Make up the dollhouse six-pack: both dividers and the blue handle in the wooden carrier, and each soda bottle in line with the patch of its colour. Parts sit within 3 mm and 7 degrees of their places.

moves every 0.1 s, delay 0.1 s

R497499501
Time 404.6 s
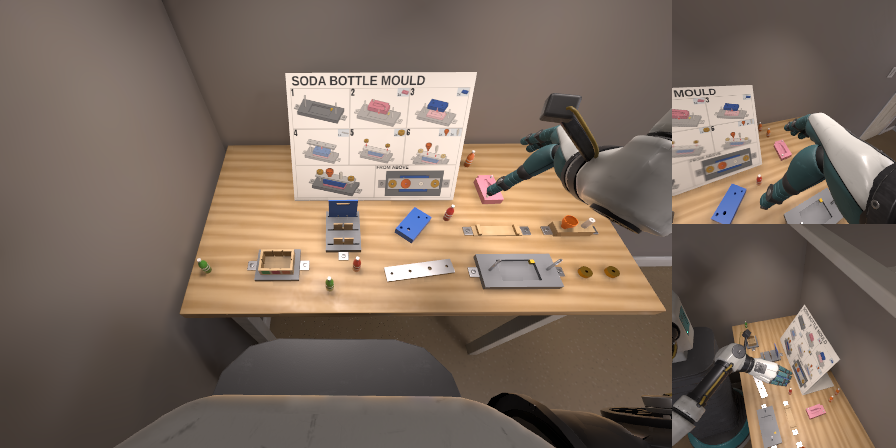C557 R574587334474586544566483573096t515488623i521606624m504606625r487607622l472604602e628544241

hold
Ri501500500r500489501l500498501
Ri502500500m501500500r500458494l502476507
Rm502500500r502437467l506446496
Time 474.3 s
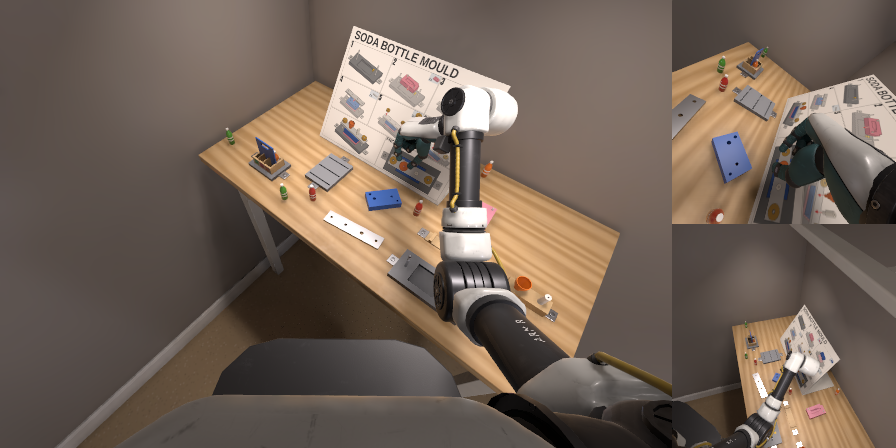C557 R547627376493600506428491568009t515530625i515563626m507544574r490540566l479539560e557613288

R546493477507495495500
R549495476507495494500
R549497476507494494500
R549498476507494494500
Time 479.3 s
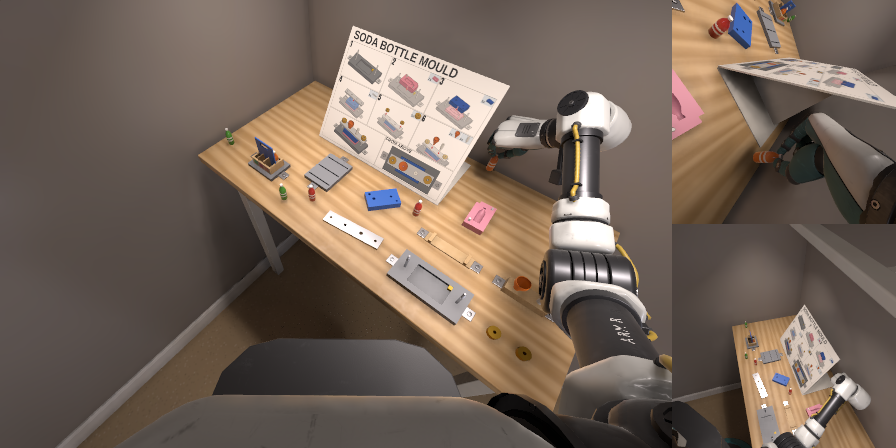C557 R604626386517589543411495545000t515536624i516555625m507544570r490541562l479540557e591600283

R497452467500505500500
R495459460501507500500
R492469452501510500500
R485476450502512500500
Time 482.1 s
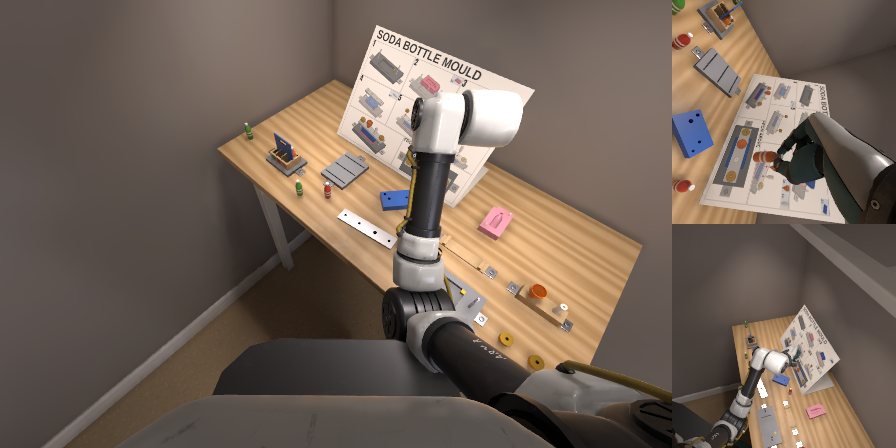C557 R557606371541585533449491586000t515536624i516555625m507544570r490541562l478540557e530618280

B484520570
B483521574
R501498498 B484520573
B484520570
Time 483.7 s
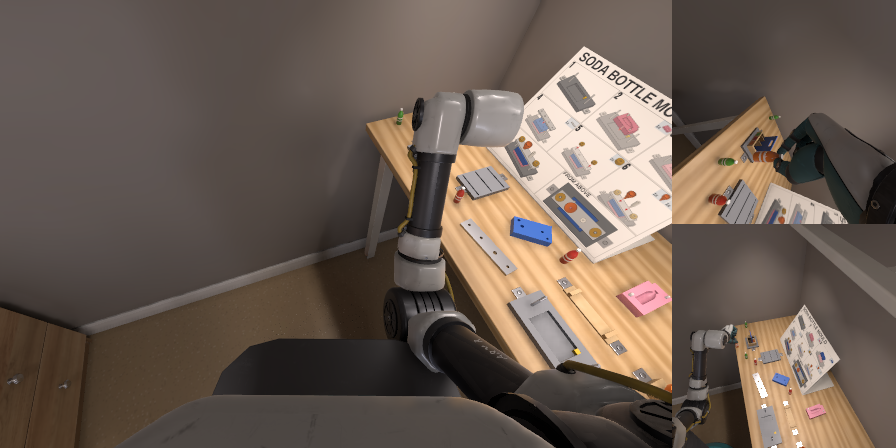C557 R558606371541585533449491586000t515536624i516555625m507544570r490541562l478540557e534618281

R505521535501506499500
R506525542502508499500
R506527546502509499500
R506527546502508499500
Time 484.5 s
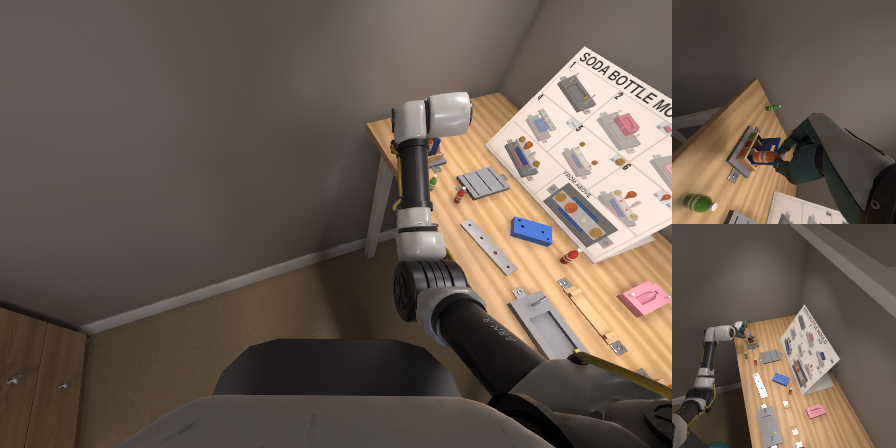C557 R563626399548584526466490593000t515536624i516555625m507544570r490541562l478540557e538611291

R503506501
hold
hold
R498499499
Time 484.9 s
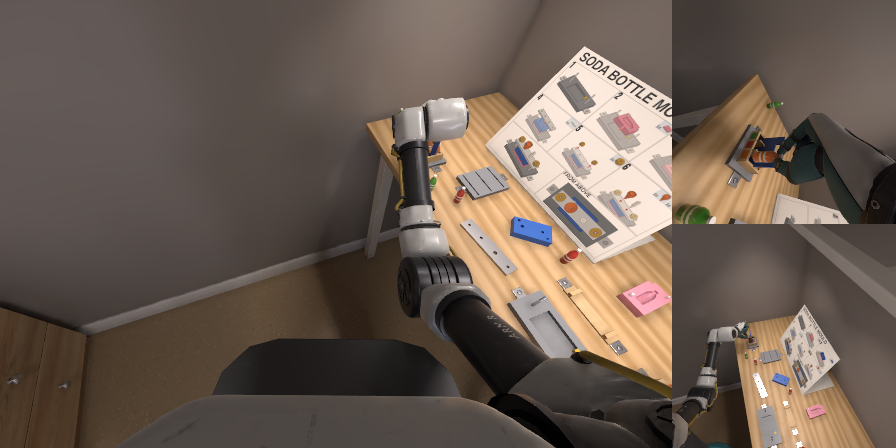C557 R564628401548584527466489593000t515536624i516555625m507544570r490541562l478540557e539611291

hold
hold
hold
R502503500501500499500
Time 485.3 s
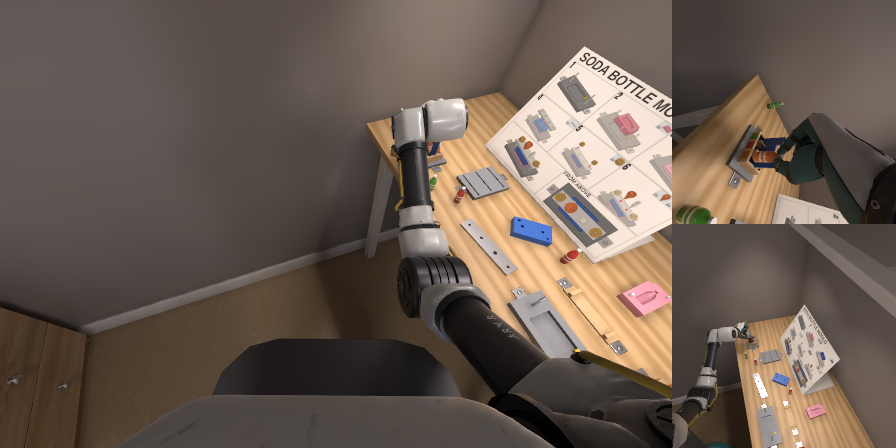C557 R564628401548584527466489593000t515536624i516555625m507544570r490541562l478540557e539611291

R504508501503500499500
R506508503
R505502505
R504500505
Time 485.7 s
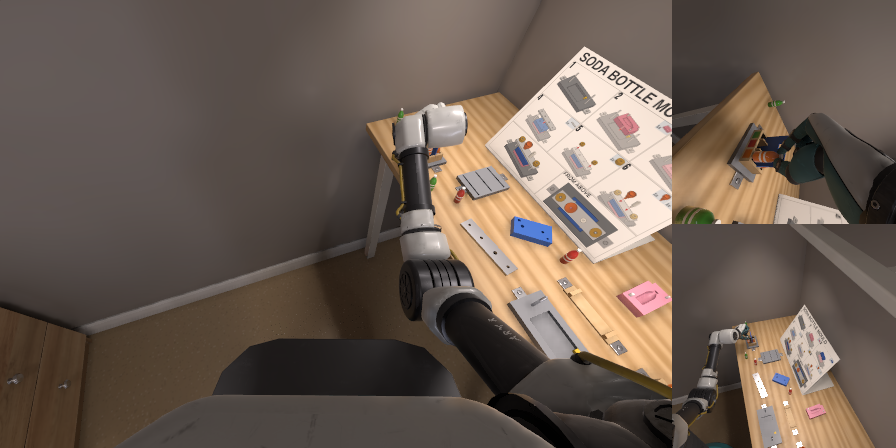C557 R566631402548583529466487593000t515536624i516555625m507544570r490541562l478540557e541611291

R502502503
R500505500499500500500
R499507499498500502500
R499508499497500504500
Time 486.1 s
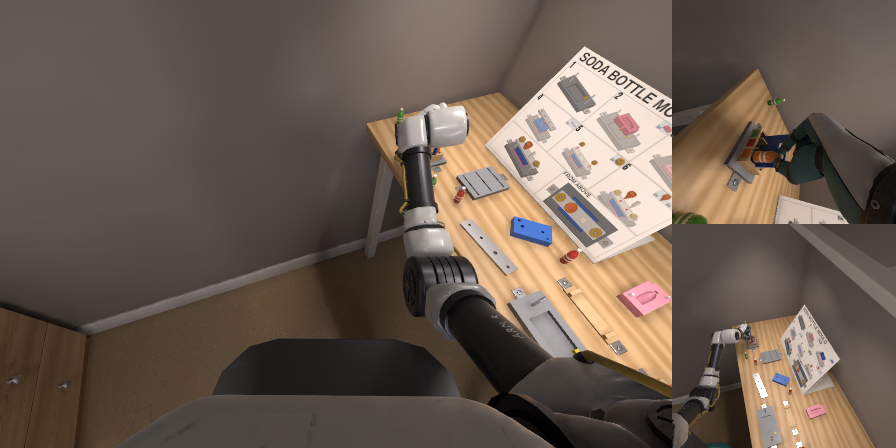C557 R567633403548583529466487593000t515536624i516555625m507544570r490541562l478540557e541611291

R500509500495500505500
R501508500495500505500
R501505501496500504500
R501503500498500503500
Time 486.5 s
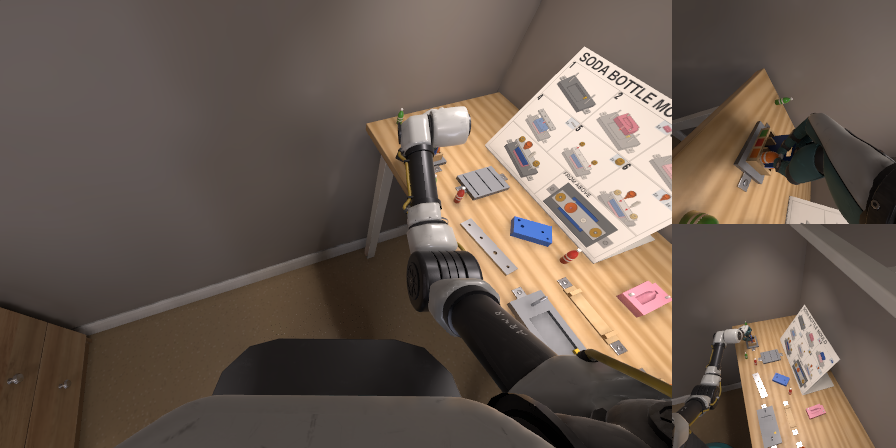C557 R567638403543587523467491594000t515536624i516555625m507544570r490541562l478540557e544609293

R500501499
R499500499
hold
hold
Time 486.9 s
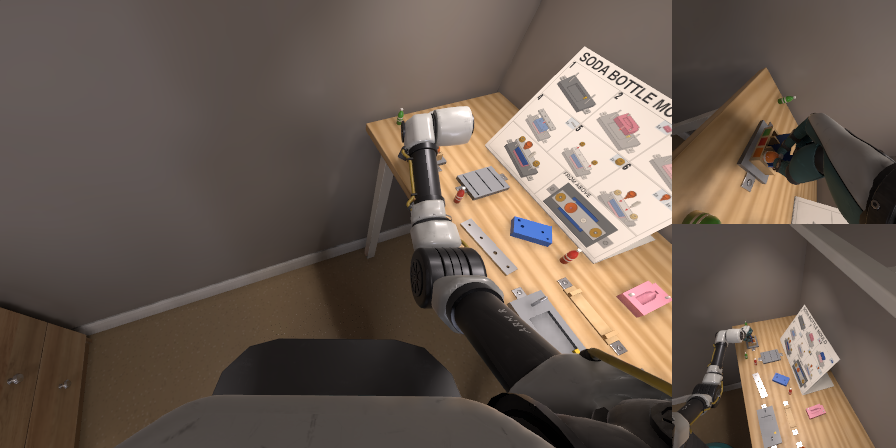C557 R568639403541589522467492594000t515536624i516555625m507544570r490541562l478540557e544608294

hold
Rt501502500i500499500
Rt501500500i500499500
Rt500498500i500502500
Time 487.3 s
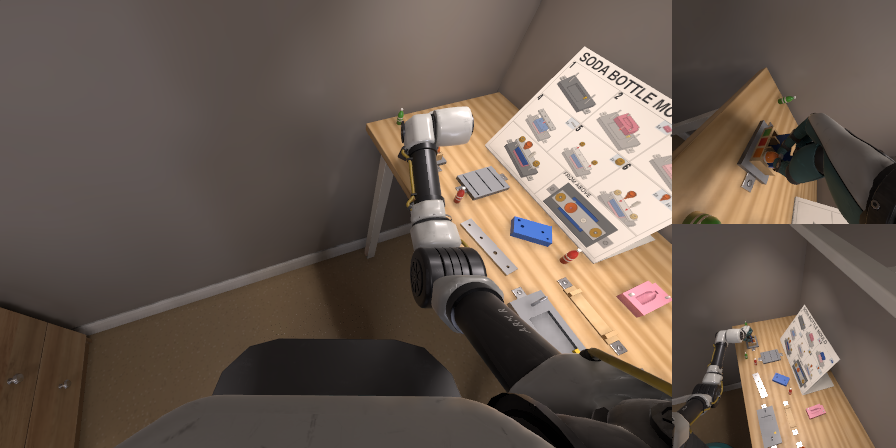C557 R568639403541588522467492594000t516536624i516556626m507544570r490541562l478540557e544608294

R499497499t500496500i500503500
hold
Rt499499500i499503500m500500501r500500501l500500501
Rm500500502r500500502
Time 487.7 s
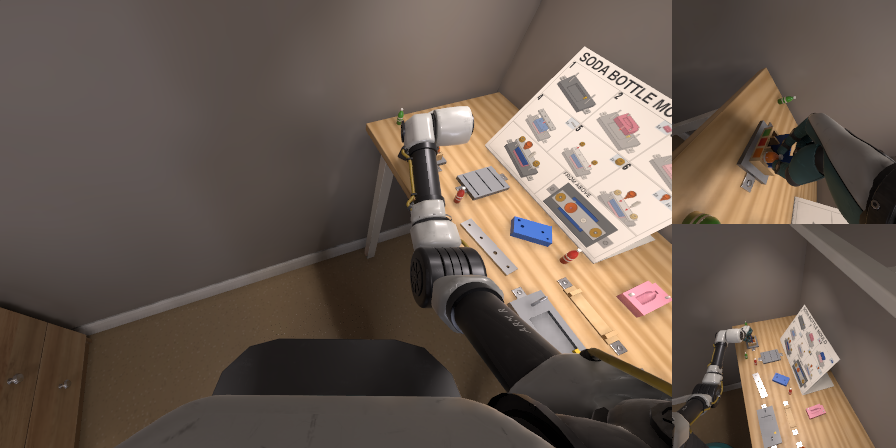C557 R568639404541588522467492594004t516533624i516558626m507544570r490541562l478540557e544608294

Ri499502500m500500502l500499502
Rm500500502r500500502
Ri500501500m500500502
R499497499r500500502l501500501
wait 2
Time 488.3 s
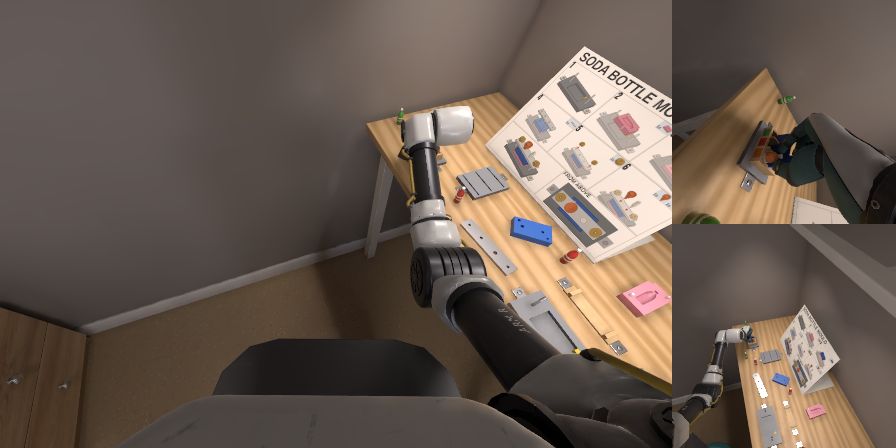C557 R568638404541588522467492594004t515533624i516561626m507544574r490541566l479539559e544608294

hold
R493488494500501500500
R487478487500502500500t500497500i499503500
R484475471500507500500
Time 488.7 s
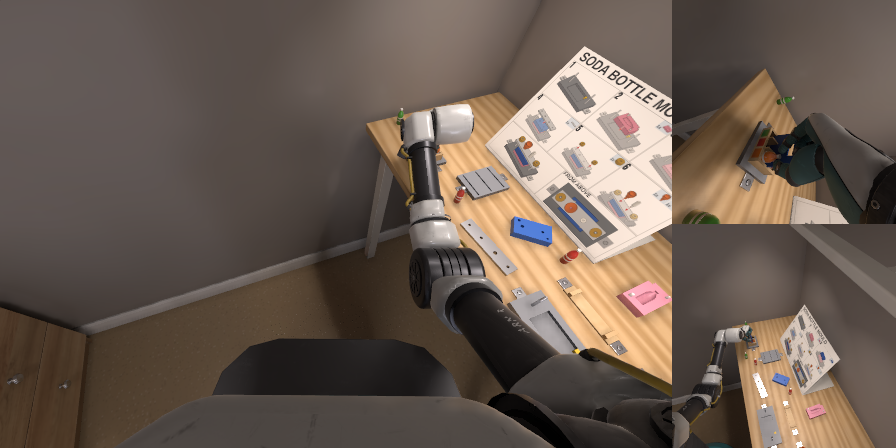C557 R565635402541589522468491594005t515532624i515561626m507544574r490541566l479539560e542609293

R490482456499512500500
R507490450499516500500i500501500
R526495451499518500500
R538498452499520500500
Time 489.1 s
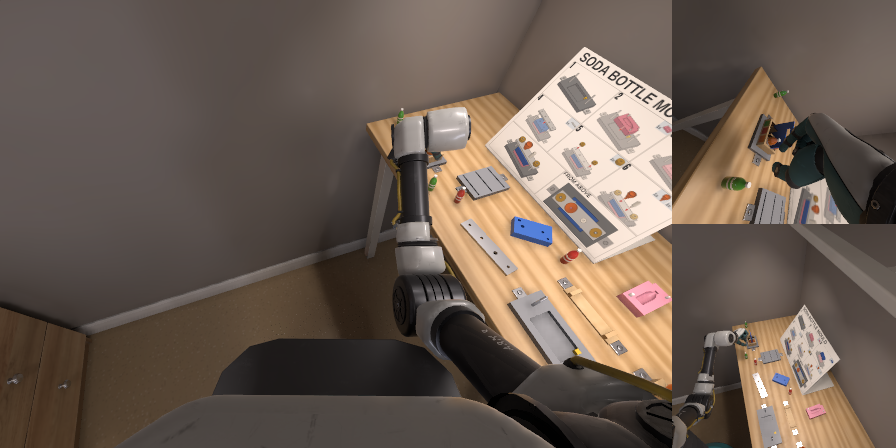C557 R568630384544589513487492599008t515530624i515563626m507544574r490541566l479539560e539618283

R540499453499520500500
R540499453499519500500
R539499453499519499500
R539498453499520499500
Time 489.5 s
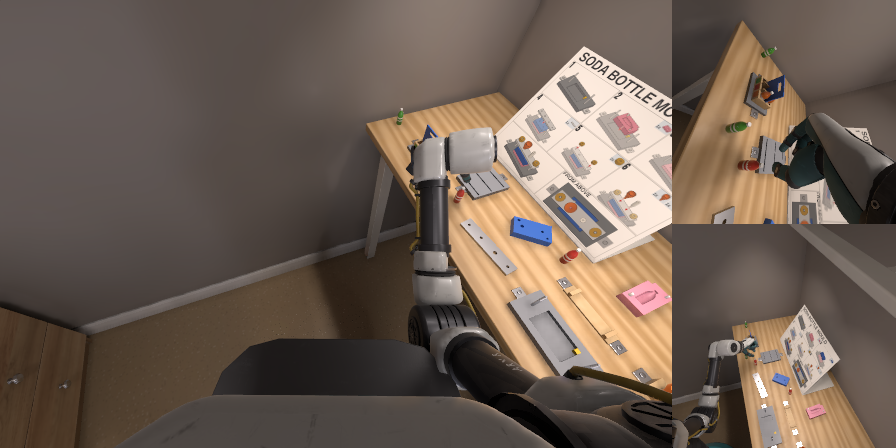C557 R581630368545589503509492599008t515530624i515563626m507544574r490541566l479539560e543623275

R539498453498520500500
R540498453498519500500
R540499454499519500500
R540499453499519500500
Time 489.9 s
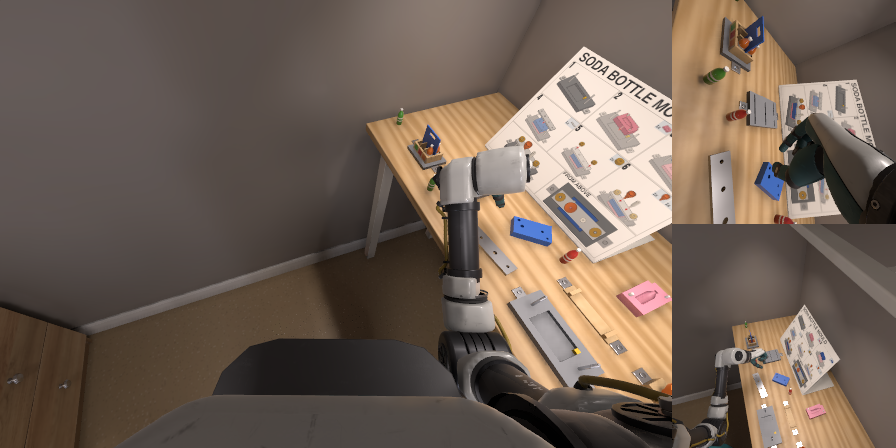C557 R597630349544589490534494594008t515530624i515563626m507544574r490541566l479539560e555627265

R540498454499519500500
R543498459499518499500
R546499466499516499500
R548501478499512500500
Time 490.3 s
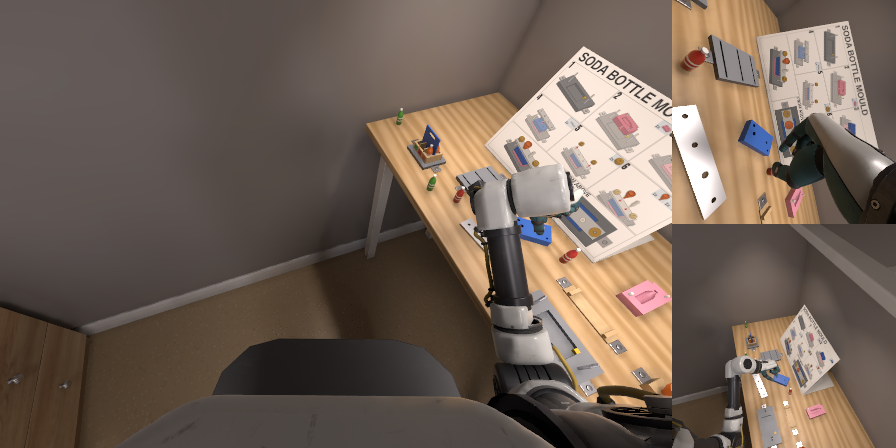C557 R616630330540589477559494581008t515530624i515563626m507544574r490541566l479539560e579624251

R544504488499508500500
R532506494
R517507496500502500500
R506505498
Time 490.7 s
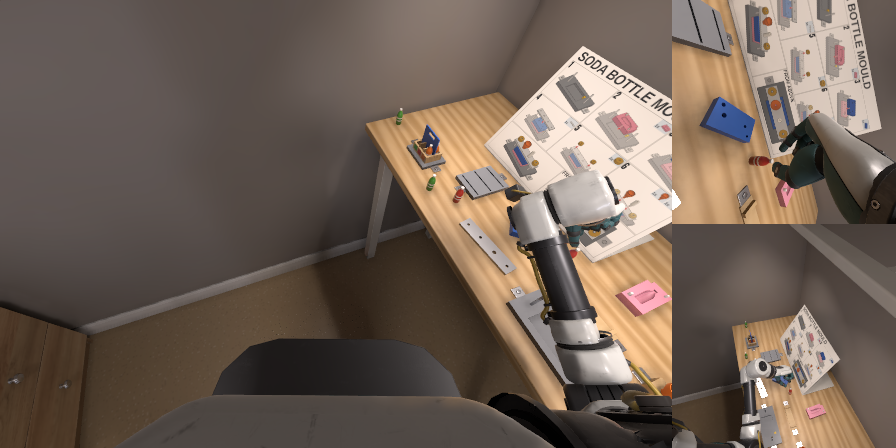C557 R629633326538589474565495576008t515530624i515563626m507544574r490541566l479539560e592618246

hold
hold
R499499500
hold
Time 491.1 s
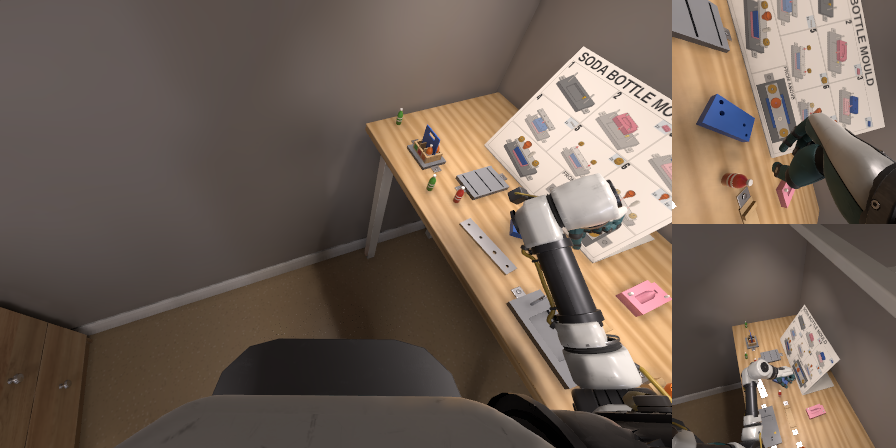C557 R630634326537589474565495576008t515530624i515563626m507544574r490541566l479539560e594617244

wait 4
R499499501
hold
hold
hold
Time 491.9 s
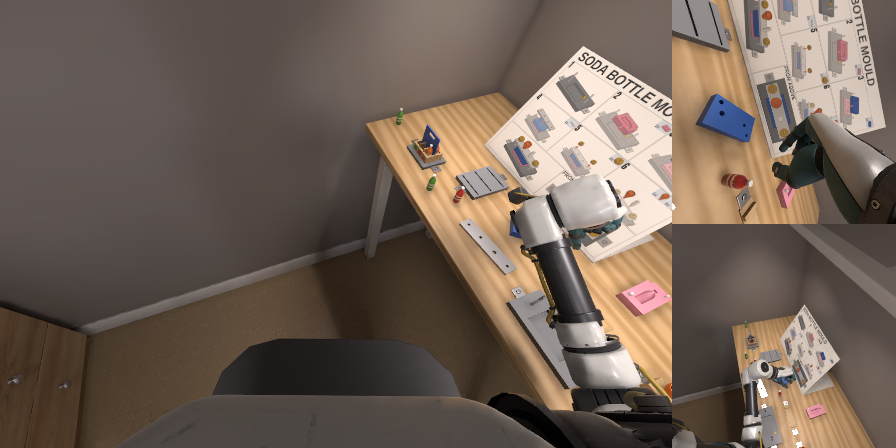C557 R630634326537589474565495576008t515530624i515563626m507544574r490541566l479539560e594617244

R489496497500496500500
R479494494500491500500
R468492490500487500500
R463491488500484500500
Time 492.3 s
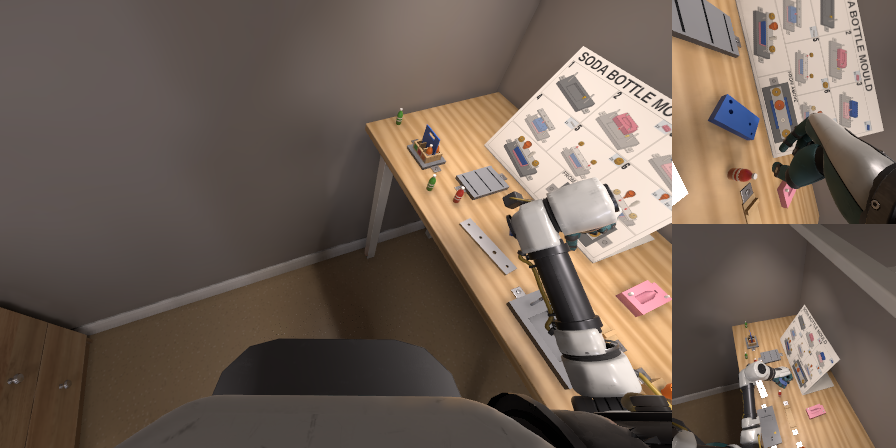C557 R625633325539589477559495580008t515530624i515563626m507544574r490541566l479539560e594617242

R469496488500486500500
R481502491500489500500
R493505496500494500500
R501505499
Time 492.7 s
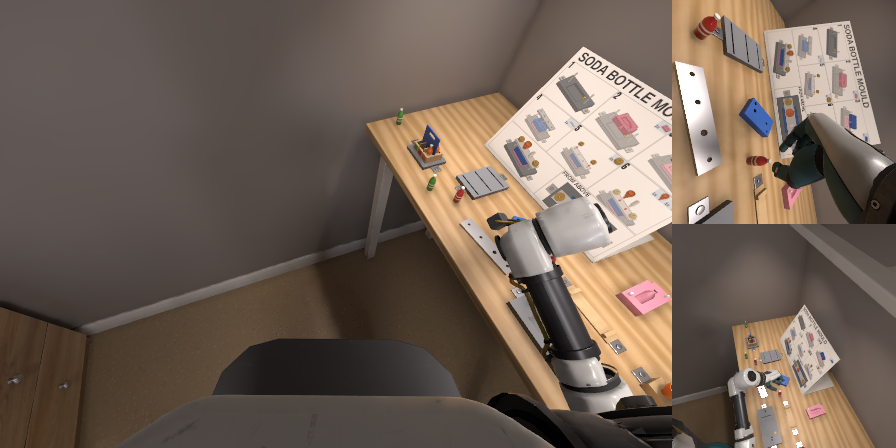C557 R615633321543589484544495590008t515530624i515563626m507544574r490541566l479539560e593618233

hold
R501501500500500500500
hold
hold
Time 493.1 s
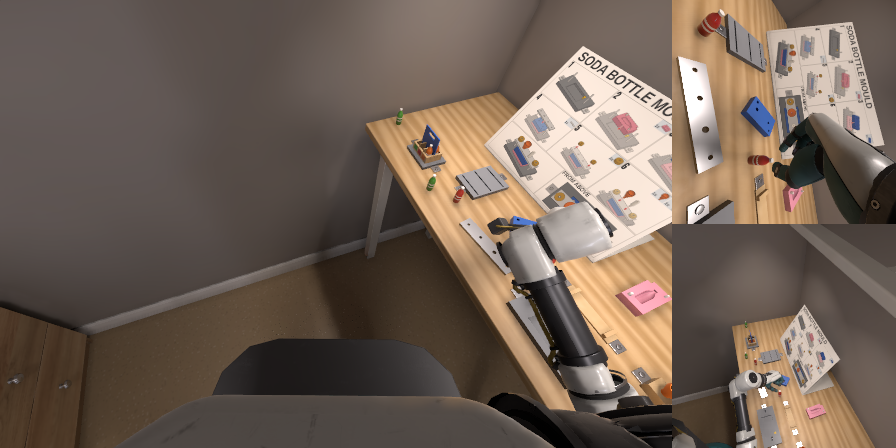C557 R616634321543589485543495590008t515530624i515563626m507544574r490541566l479539560e594617232

hold
R503508499
R506516498
R507517497
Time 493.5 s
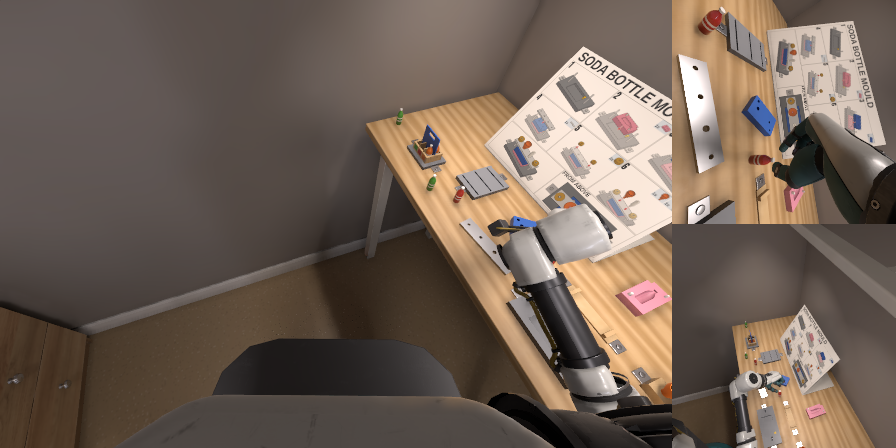C557 R617636321543589485543495590008t515530624i515563626m507544574r490541566l479539560e595617231

R505512498
R502506499
hold
hold
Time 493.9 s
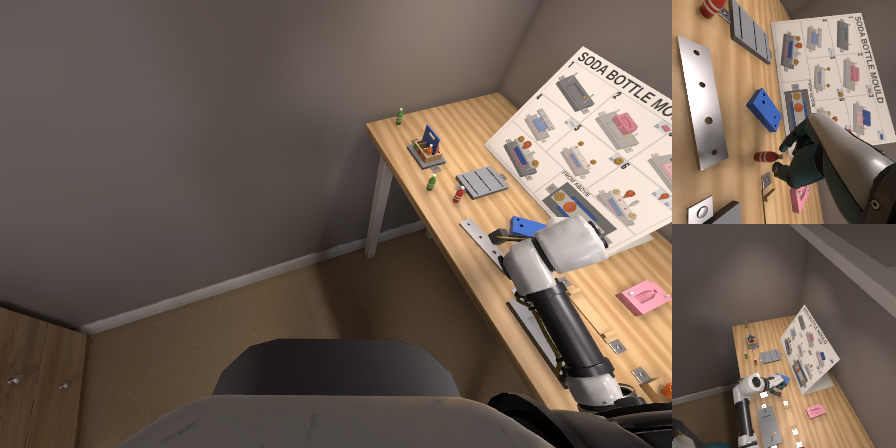C557 R619641320543589485543495590008t515530624i515563626m507544574r490541566l479539560e596616228

hold
Rt500505500i500494500
hold
Rt500505500i501494500
Rt500504500i501494500
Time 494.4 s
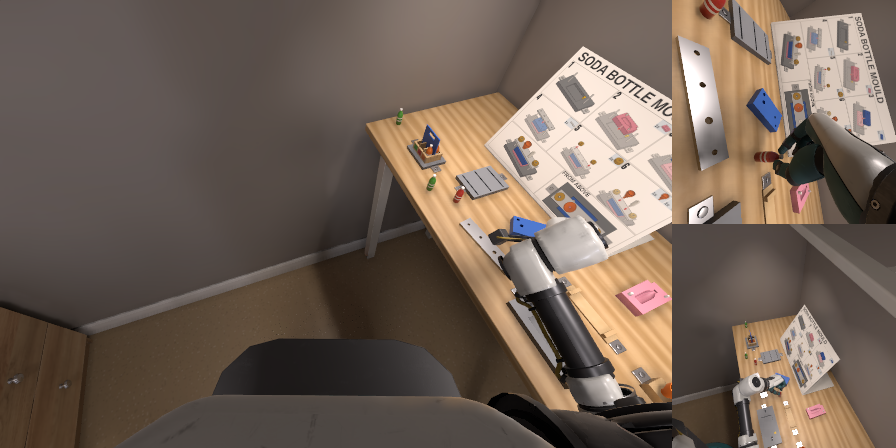C557 R619641320543589485543495590001t515535624i516558626m507544574r490541566l479539560e596616228

Rt500504500i501494500
Rt500501500i500496500
Rt501503499i501496498m500500499r500500499l500500499
Ri501496498m500500498r500500497l500500498
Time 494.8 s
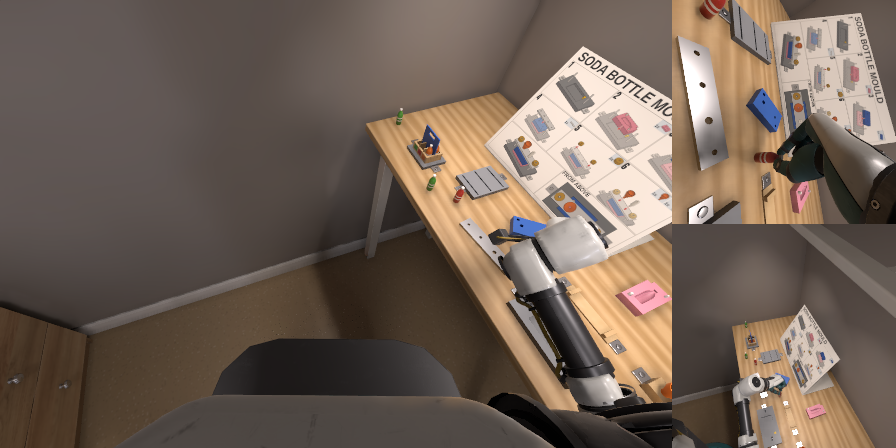C557 R619641320543589485543495590000t515535625i516554626m507544574r490541566l479539559e596616228

Ri501498499m500500497
Ri500500499r500500498l500500498
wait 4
R499499501
hold
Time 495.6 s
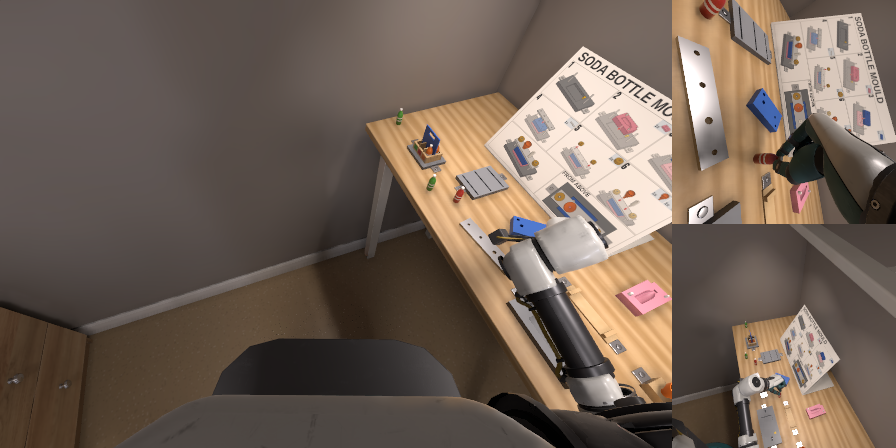C557 R619641320543589485543495590000t515534625i517552626m507544571r490541563l478539557e596616228

hold
hold
R497492502
R493483504500499500500
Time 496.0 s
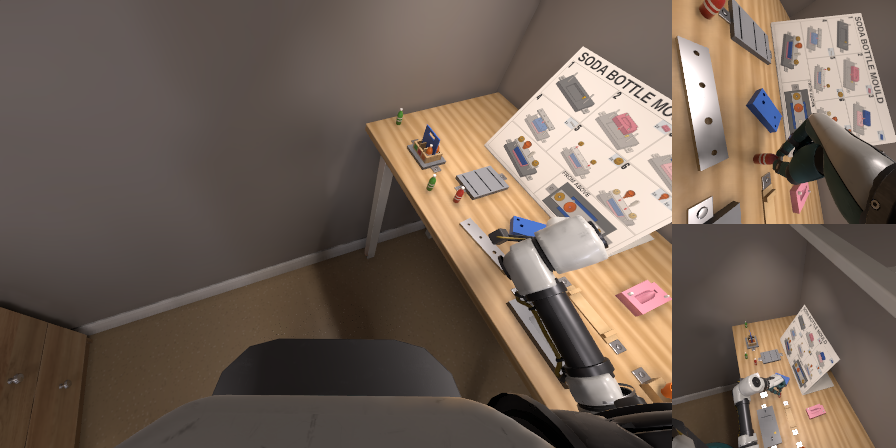C557 R619641320543589485543495590000t515534625i517552626m507544571r490541563l478539557e596616228

R483473510500497499500
R472467516499494499500
R463464521499493499500
R460464525499492499500
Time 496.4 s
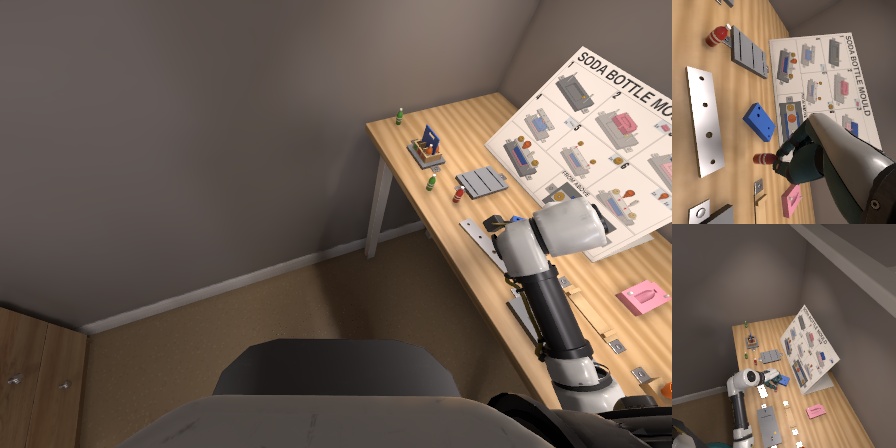C557 R612630324544589487538495592000t515534625i517552626m507544571r490541563l478539557e590620235

R459469530499492499500
R460475534499491498500
R462484538499489498500
R463490542499488498500
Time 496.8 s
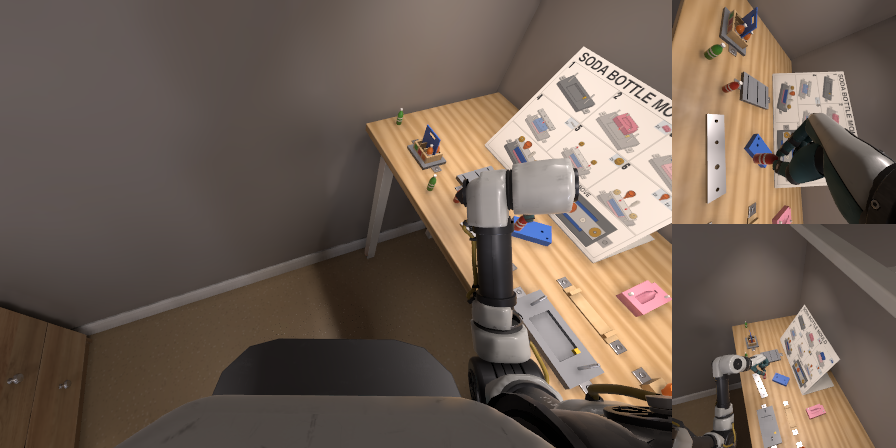C557 R595619338548588492526495597000t515534625i517552626m507544571r490541563l478539557e559628261

R464495544499488498500
R465497545499488498500
R465499545499488499500
R465499545499488499500
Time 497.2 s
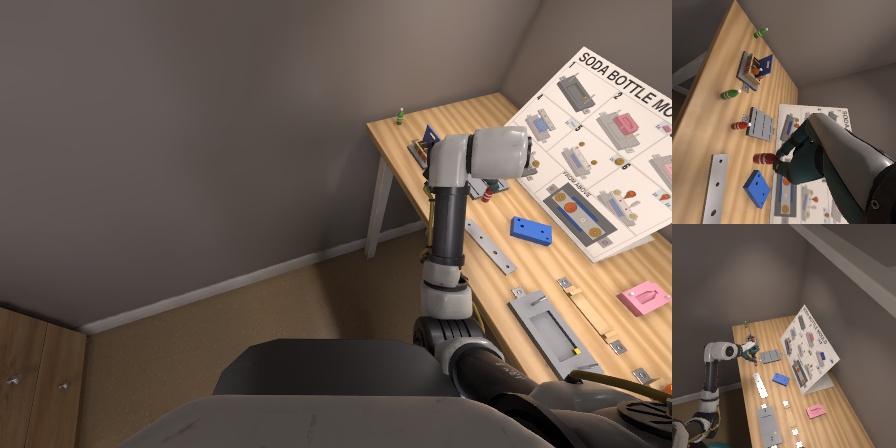C557 R582618357550586498509497600000t515534625i517552626m507544571r490541563l478539557e542623274

R466499545499488498500
R466498544499488498500
R465498545500488499500
R465498544500488499500
